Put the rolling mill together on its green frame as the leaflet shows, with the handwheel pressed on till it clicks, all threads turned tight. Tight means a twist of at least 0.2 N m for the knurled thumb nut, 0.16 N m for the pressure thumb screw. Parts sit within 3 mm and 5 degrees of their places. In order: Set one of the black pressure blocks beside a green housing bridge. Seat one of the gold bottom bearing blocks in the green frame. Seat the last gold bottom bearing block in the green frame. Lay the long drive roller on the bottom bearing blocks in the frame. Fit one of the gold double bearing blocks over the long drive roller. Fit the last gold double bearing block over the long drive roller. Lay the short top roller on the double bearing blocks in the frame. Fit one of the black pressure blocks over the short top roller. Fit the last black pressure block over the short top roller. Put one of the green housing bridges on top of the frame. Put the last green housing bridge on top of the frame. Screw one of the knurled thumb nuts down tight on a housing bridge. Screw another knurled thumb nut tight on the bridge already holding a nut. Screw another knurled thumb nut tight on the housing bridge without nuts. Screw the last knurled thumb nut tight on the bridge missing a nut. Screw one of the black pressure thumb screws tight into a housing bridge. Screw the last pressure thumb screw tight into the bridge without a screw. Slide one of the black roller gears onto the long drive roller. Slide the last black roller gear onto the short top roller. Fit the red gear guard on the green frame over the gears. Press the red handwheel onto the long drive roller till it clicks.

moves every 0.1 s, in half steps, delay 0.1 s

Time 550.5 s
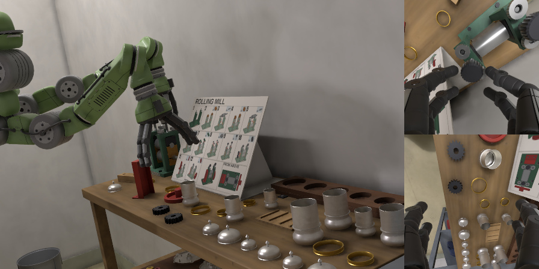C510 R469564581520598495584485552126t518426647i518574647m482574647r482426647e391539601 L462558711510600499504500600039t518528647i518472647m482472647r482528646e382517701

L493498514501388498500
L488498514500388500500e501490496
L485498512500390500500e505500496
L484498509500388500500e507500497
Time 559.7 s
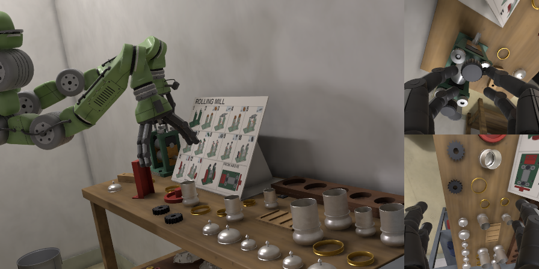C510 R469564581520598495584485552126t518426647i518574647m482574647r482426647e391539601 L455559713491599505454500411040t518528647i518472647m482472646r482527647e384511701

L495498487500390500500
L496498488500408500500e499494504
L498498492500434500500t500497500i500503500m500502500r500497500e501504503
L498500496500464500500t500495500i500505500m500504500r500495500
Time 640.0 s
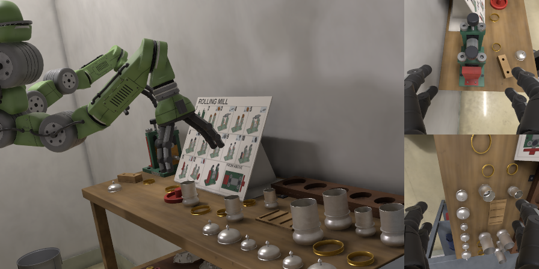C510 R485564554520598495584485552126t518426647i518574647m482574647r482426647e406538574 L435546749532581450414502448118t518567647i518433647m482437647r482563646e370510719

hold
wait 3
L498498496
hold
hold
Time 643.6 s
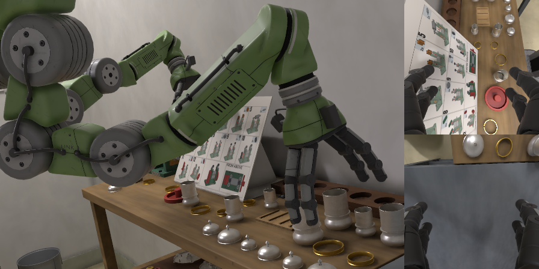C510 R543564435520598495585485551126t518426647i518574647m482574647r482426647e464538456 L495546630531581450414502449112t518564647i518436647m482437647r482564646e429509601

B499490500
hold
hold
hold
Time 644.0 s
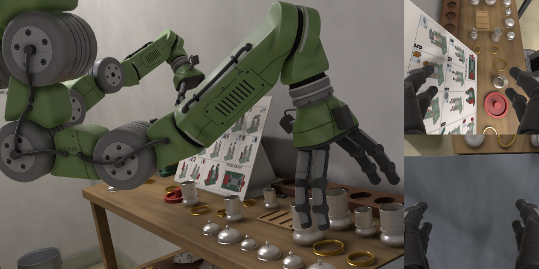C510 R545564430520598495585485551126t518426647i518574647m482574647r482426647e466538451 L497546625531581450414502449112t518564647i518436647m482437647r482564646e432509597

hold
hold
hold
L486514495513498509500
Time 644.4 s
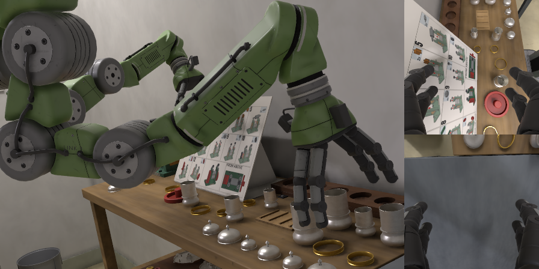C510 R545564431520598494585486551126t518426647i518574647m482574647r482426647e466538451 L497546627532580449414502449112t518564647i518436647m482437647r482564646e432509597

L472534498527498521500
L459554496541496533500
L450568495551496539500e496550435
Re503498499 L446578494557494544500e496560427
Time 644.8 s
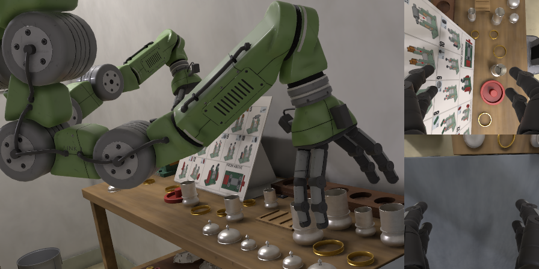C510 R545564431520598494585486551126t518426647i518574647m482574647r482426647e466538451 L491554627521592466415499447112t518564647i518436647m482437647r482564646e431515590

L446580494561494546500
L443582495561494546500e490574423
L442582497562494544500
L443582498563496543500
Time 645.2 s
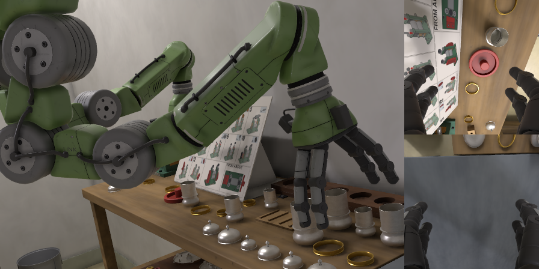C510 R545564431520598495585486551126t518426647i518574647m482574647r482426647e466538451 L479571627490599508418496442112t518564647i518436647m482437647r482564646e428530574

L446580497560496541500
L456566497550496534500
L468550497539498524500
L481528499523500513500
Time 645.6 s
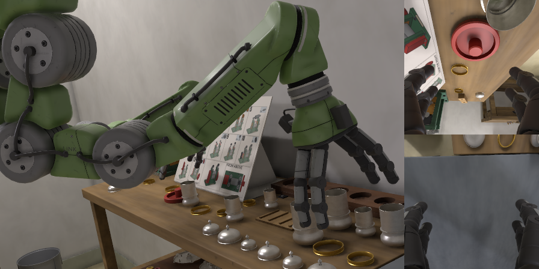C510 R545564431520598495585486551126t518426647i518574647m482574647r482426647e466538451 L467587628463581545421499438112t518564647i518436647m482437647r482564646e424547561

hold
hold
hold
hold
hold
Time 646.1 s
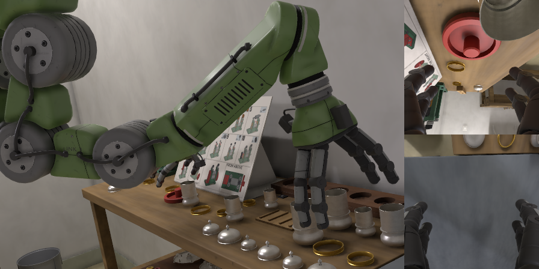C510 R545564431520598495585485551126t518426647i518574647m482574647r482426647e466538451 L465590628459574553421500438112t518564647i518436647m482437647r482564646e423551559

L497500501
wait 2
L497500501
hold
L497502501
L499520502
L498538503
L498548503
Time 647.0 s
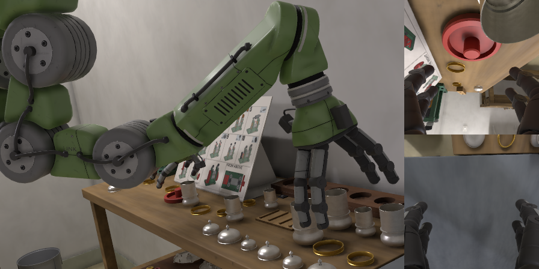C510 R545564431520598495585485551126t518426647i518574647m482574647r482426647e466538451 L465592628458574553422500438112t518564647i518436647m482437647r482564646e423551559

L499548502
L497540501
L497526501t500498500i500502500m500502500r500497500
L498512499t500496500i500504500m500504500r500494500
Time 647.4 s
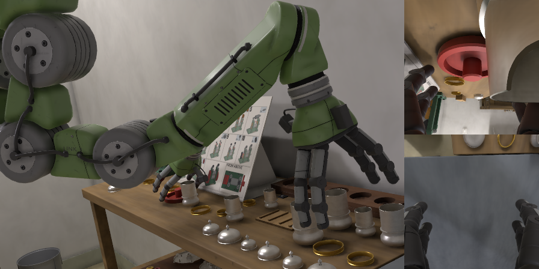C510 R545564431520598495585485551126t518426647i518574647m482574647r482426647e466538451 L465602629458574553422500438112t518564647i518436647m482437647r482564646e423554559

L498504499i500504500
Lt500497500i500505500m500504500r500494500
Lt500497500i500505500m500504500r500494500
Lt500497500i500505500m500504500r500494500
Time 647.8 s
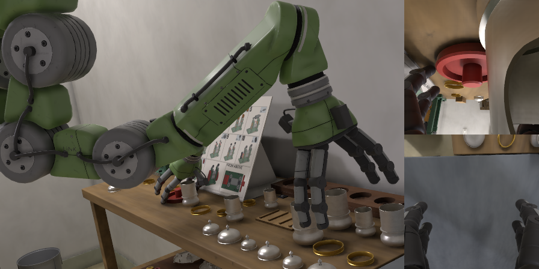C510 R545564431520598495585485551126t518426647i518574647m482574647r482426647e466538451 L465603629459574553422500438106t518560646i518439646m482441647r482558646e423554559

Lt500496500i500506500m500504500r500494500
Lt500496500i500506500m500504500r500494500
Lt500496500i500506500m500504499r500494500
Lt500501501i500507501m500504500r500494501
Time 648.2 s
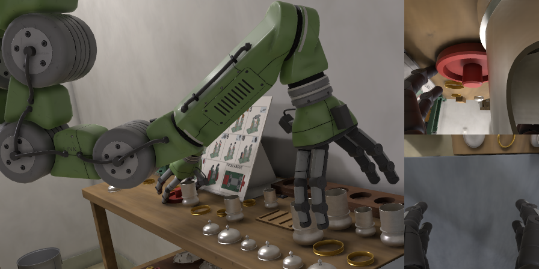C510 R545564431520598495585485551126t518426647i518574647m482574647r482426647e466538451 L465603629459574553421500438098t518557646i518443646m482446647r482550646e423554559

Lt500501500i500502501m500505500r500494500
Lm500506500r500495500
Lr500495500
Lm500505500r500495500
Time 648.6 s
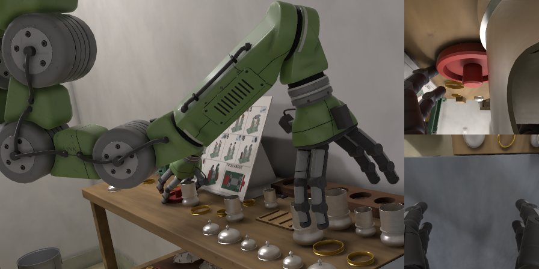C510 R545564431520598495585485551126t518426647i518574647m482574647r482426647e466538451 L465603629459574553421501438097t518558646i518445646m482452646r482543646e423554559

Lm500505500r500495500
Li500501500m500505500r500495500
Lm500505500r500495500
Lm500505500r500495500
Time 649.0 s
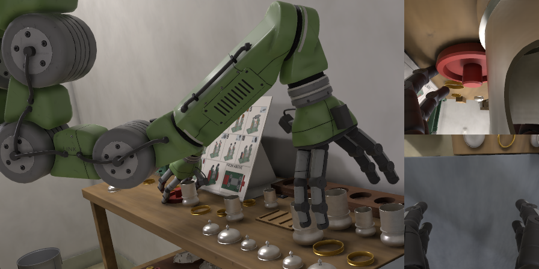C510 R545564431520598495585485551126t518426647i518574647m482574647r482426647e466538451 L465603629459574553421501438097t518558646i518444646m482457646r482538647e423554559

Lm500505500r500495500
Lm500505500r500495500
Lm500505500r500495500
Lm500505500r500495500
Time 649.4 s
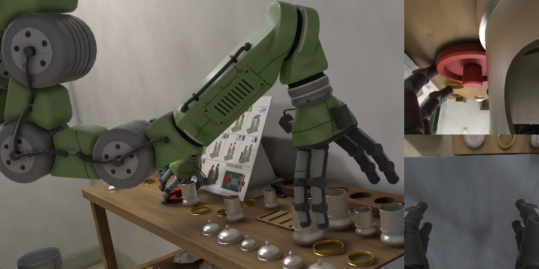C510 R545564431520598495585485551126t518426647i518574647m482574647r482426647e466538451 L465603629459574553421501438098t518558646i518444646m482463646r482532647e423554559

Lm500505500r500495500
Lm500505500r500495500
Lm500505500r500495500
Lm500505500r500495500
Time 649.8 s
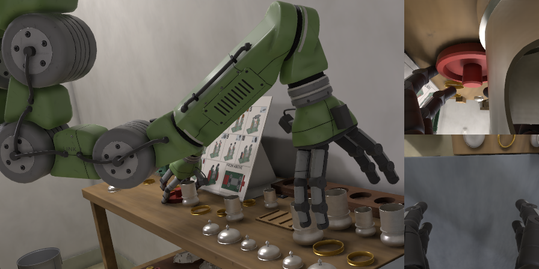C510 R545564431520598495585485551126t518426647i518574647m482574647r482426647e466538451 L465603629459574553421501438098t518558646i518444646m482469646r482526647e423554559

Lm500505500r500495500
Lm500505500r500495500
Lm500505500r500495500
Lm500505500r500495500
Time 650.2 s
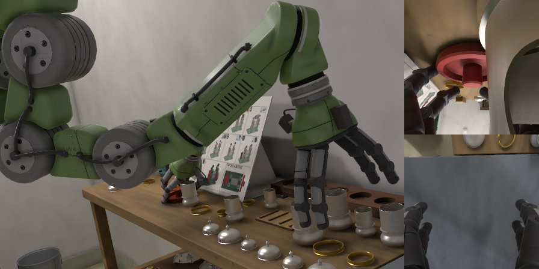C510 R545564431520598495585485551126t518426647i518574647m482574647r482426647e466538451 L465603629459574553421501438098t518558646i518444646m482474646r482520647e423554559

Lm500505500r500495500
Lm500505500r500495500
Lm500505500r500495500
Lm500505500r500495500
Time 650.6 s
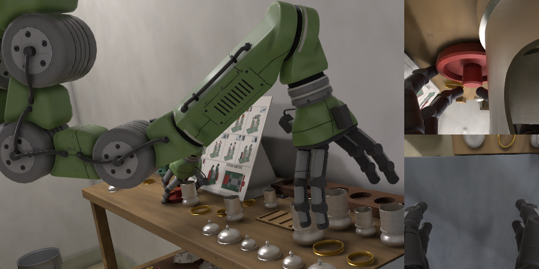C510 R545564431520598495585485551126t518426647i518574647m482574647r482426647e466538451 L465603629459574553421501438098t518558646i518444646m482480646r482515647e423554559

Lm500505500r500495500
Lm500505500r500495500
Lm500505500r500495500
Lm500505500r500495500
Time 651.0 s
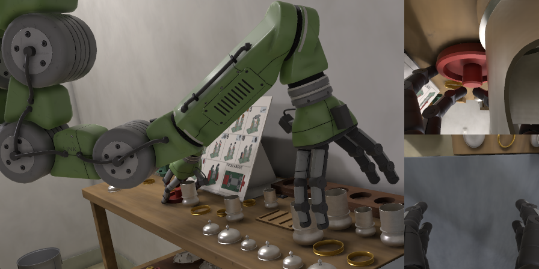C510 R545564431520598495585485551126t518426647i518574647m482574647r482426647e466538451 L465603629459574553421501438098t518558646i518444646m482486647r482509647e423554559

Lm500505500
Lm500505500
Lm500505500
Lt500485501i500512501m500509496r500490495
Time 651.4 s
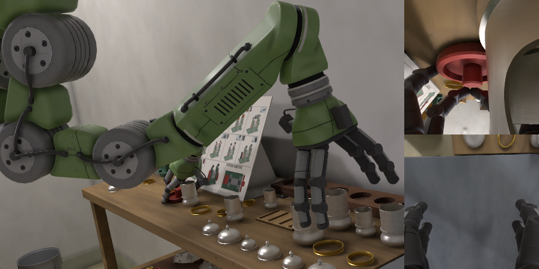C510 R545564431520598495585485551126t518426647i518574647m482574647r482426647e466538451 L465603629459574553421501438098t518558646i518444646m482491647r482505647e423554559

Lt500469498i500535498m500527483r500471482
Lt500456493i500556488m500541468r500458466
Lt500456491i500564483m500543463r500455461
hold
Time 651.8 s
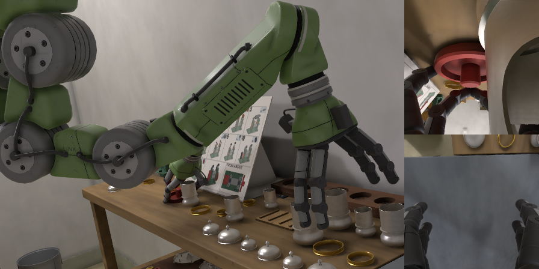C510 R545564431520598495585485551126t518426647i518574647m482574647r482426647e466538451 L465603629459574553421501438091t518551646i518444646m482494646r482503646e423554559

Li500562484
L497500501m500542464
L497496501
L497488501
L497476501
L498458499
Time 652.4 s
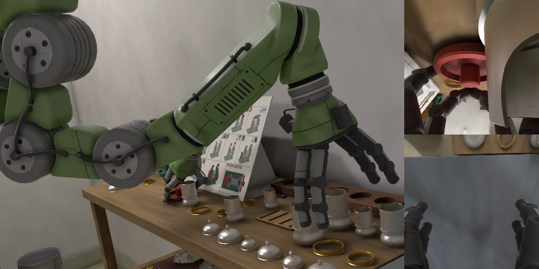C510 R545564431520598495585486551126t518426647i518574647m482574647r482426647e466538451 L465602629459574553421500438091t518551646i518444646m482494645r482503646e423554559

L498444499
L498442499
L498450499
L499470502
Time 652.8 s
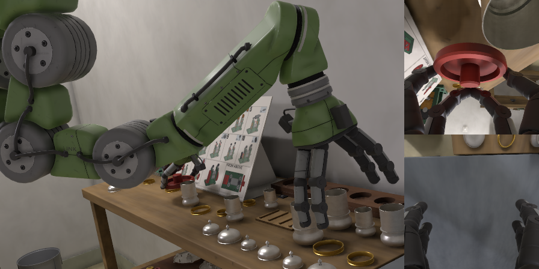C510 R545564431520598495585485551126t518426647i518574647m482574647r482426647e466538451 L465591629459574553421501438091t518551646i518444646m482494645r482503646e423551559

hold
L497498501
hold
L498496499
L499480497
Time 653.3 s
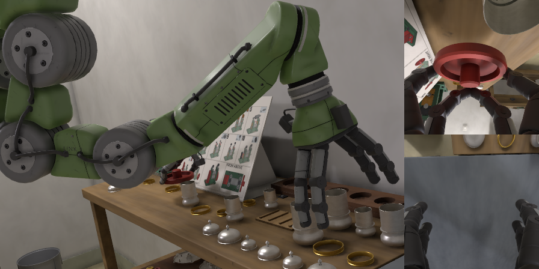C510 R545564431520598495585486551126t518426647i518574647m482574647r482426647e466538451 L465589629459574553421500438091t518551646i518444646m482494645r482503646e423550559

L503460492501498496500
L512450479502494487500
L522450464505490479500
L534458446507484468500
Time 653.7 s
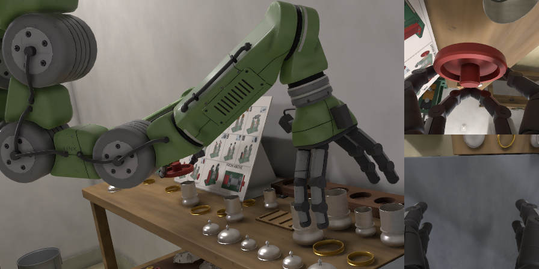C510 R545564431520598495585486551126t518426647i518574647m482574647r482426647e466538451 L467583627461575553423504437091t518551646i518444646m482494645r482503646e423548559

L544470431505480460500
L549482424506478456500
L549492424504478455500
L549496424502478455500
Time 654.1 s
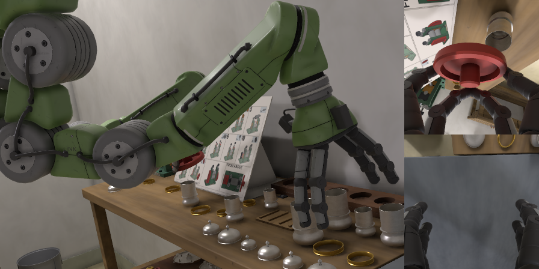C510 R545564431520598495585486551126t518426647i518574647m482574647r482426647e466538451 L476576613475582552436527428091t518551646i518444646m482494645r482503646e421545554

L549498424502476455500
L548498426500476454500
L548500426497476454500
L549500424496476456500
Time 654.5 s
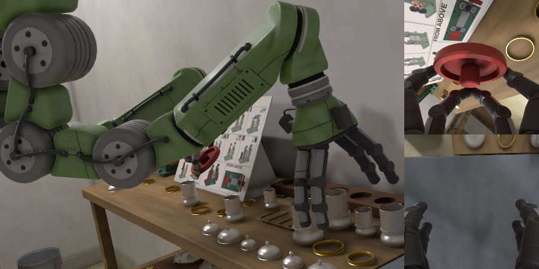C510 R545564431520598495585486551126t518426647i518574647m482574647r482426647e466538451 L488576597495586551461546420091t518551646i518444646m482494645r482503646e419544549

L549498424494478455500
L549498424493478454500
L548498426492478456500
L548498426490478457500
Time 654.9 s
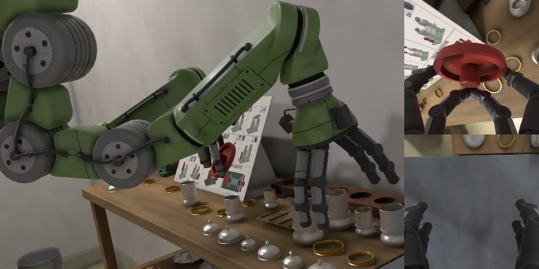C510 R545564431520598495585486551126t518426647i518574647m482574647r482426647e466538451 L499576580515586549492550414091t518551646i518444646m482494645r482503646e417545545

L548500426489478456500
L548500426487478455500
L548500426485480454500
L548500426484480455500
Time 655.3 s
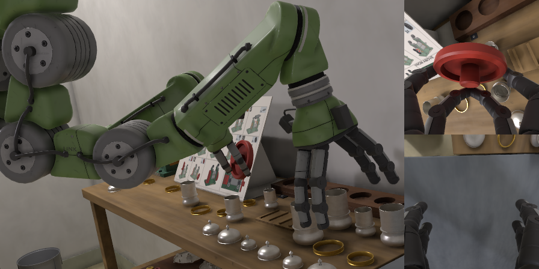C510 R545564431520598495585486551126t518426647i518574647m482574647r482426647e466538451 L511576564533582546523541412091t518551646i518444646m482494645r482503646e416547541

L548500426482480456500
L548504426480482458500
L547510428480484458500
L538518441483486464500
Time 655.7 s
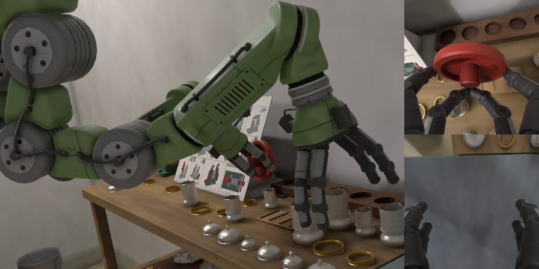C510 R545564431520598495585485551126t518426647i518574647m482574647r482426647e466538451 L522577548551574543546518413091t518551646i518444646m482494645r482503646e417550537

L526524458488490475500
L512534479493496486500
L502544494
L497550501
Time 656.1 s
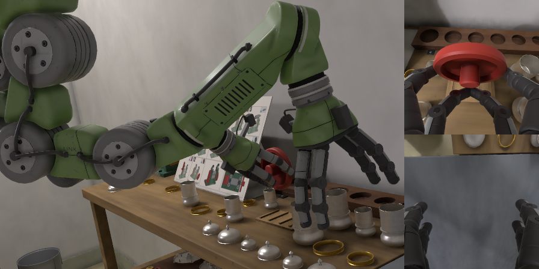C510 R545564430520598495585485551126t518426647i518574647m482574647r482426647e466538451 L529582538561568541555501416091t518551646i518444646m482494645r482503646e418553535

L497550501
L496546502
L497542501
L497524501
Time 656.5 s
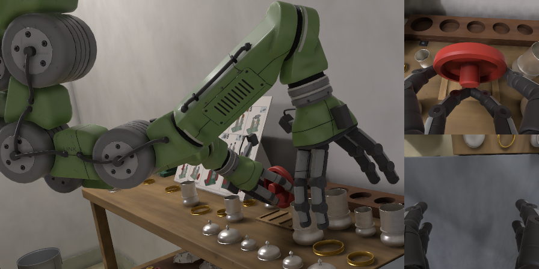C510 R545564431520598495585485551126t518426647i518574647m482574647r482426647e466538451 L529593538562567540554500416091t518551646i518444646m482494645r482503646e416556535

hold
hold
hold
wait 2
L497496501
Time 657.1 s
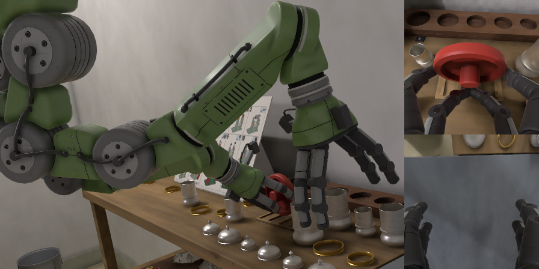C510 R545564431520598495585485551126t518426647i518574647m482574647r482426647e466538451 L529596538562567540554500416091t518551646i518444646m482494645r482503646e416557535

hold
Li499562484
Li499562484
Li499562484
Li499562484
L497500501501500498500i499562484
L499506502502500497500i499562484
L499508502i498562484
L497508501i498562484
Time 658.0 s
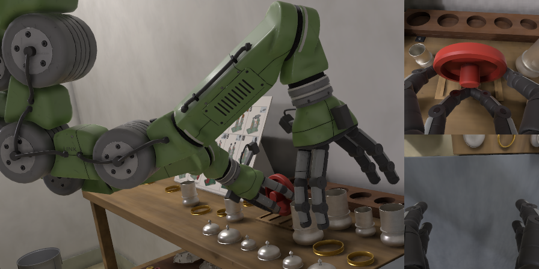C510 R545564431520598495585485551126t518426647i518574647m482574647r482426647e466538451 L529597538563567541554500416091t518551646i518444646m482494645r482503646e416557535

L497504501i498562484
Li498562484
Li498562484
Li498562484
Li498562484
L497500501t501478498i499534498m500525485r500474484
Lt499500500i500500501m500501500r500499500
Lt500501500i500499500m500499500r500501500
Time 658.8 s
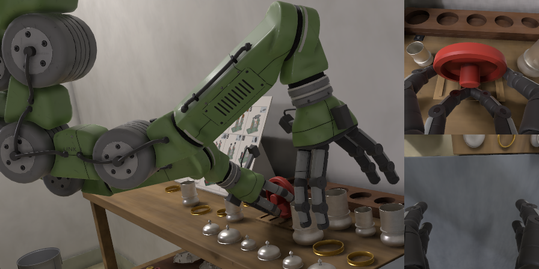C510 R545564431520598495585485551126t518426647i518574647m482574647r482426647e466538451 L529598538563566541554500416091t518551646i518444646m482494645r482503646e416557535

Lt500502500i500499500m500499500r500501500
Lt500502500i500499500m500499499r500501499
Lt500502500i500499500m500499499r500502499
L497496501497498505500t500506500i500493500m500488500r500512500
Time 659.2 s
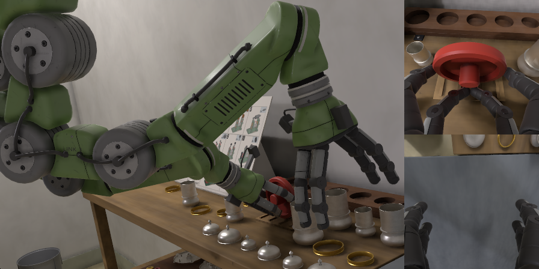C510 R545564431520598495585485551126t518426647i518574647m482574647r482426647e466538451 L529599538563566541554500416098t518554646i518440646m482491646r482506646e416557535

L497494501489498517500t500510500i500487500m500476501r500523500
L497492501483500525500t501514501i500486500m500467501r500532501
L499490502482500526500t501515500i500493500m500463500r500536500
L499490502482500526500t501509501m500468500r500532500
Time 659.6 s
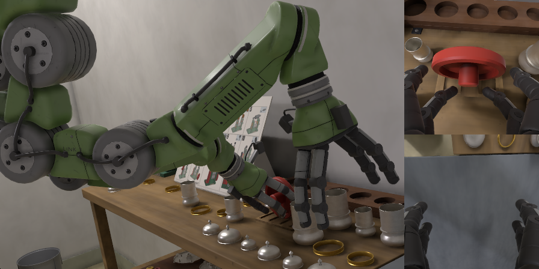C510 R545564430520598495585485551126t518426647i518574647m482574647r482426647e466538451 L529598538554577535555500416126t518567647i518426646m482465647r482532647e420555535

L499492502481500528500t500503500m500479499r500525499
L499492502481500528500t500498500
L500490500481500528500t500497499
L501490503481500528500t500496500
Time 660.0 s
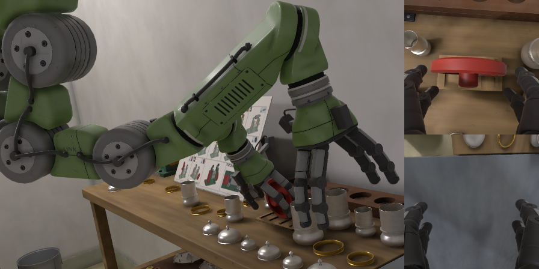C510 R545564431520598495585485551126t518426647i518574647m482574647r482426647e466538451 L529597538537590524555500416126t519572647i518426646m482439647r482561647e428548536

L499490504483500529500t500496500
L499490504483502529500t500495500i500502500
L501490506482502526500t500495500i500503500
L501490506482500526500t500496500i500504500
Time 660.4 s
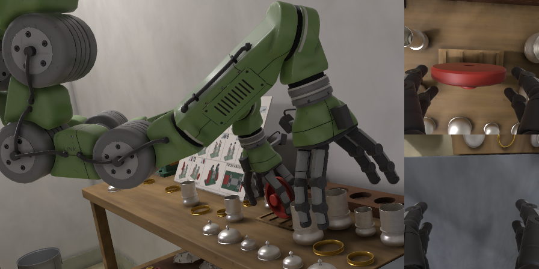C510 R545564431520598495585485551126t518426647i518574647m482574647r482426647e466538451 L529595538517598511554501416123t519566647i518427646m482438646r482562646e440540538

L501490506482500526500t500497500i500504500
L501490506485502521500i500504500
Li500504500
Li500504500
